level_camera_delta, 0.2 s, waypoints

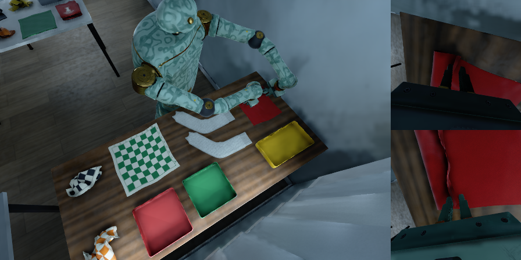R 332 960 644, 11 95 28, 49 20 -85, 16. L 479 968 722, -18 94 30, 48 35 -81, 16. Base. Camera 1005, 0 91 42, 100 0 0

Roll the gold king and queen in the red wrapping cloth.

R489485493502500500500 L500487498493500496500 B500500500
